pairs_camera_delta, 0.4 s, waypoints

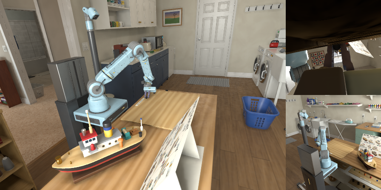R 26 12 1333, -15 87 -47, 97 3 -25, 15. Base. Camera 1390, -6 -92 -39

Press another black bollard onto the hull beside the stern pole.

position x=-1 y=-9 z=-5 rotation rx=+0.1 ry=+0.0 rz=+0.0 grip=-15 | base forward=+0 left=+0 turn_left=+0.0
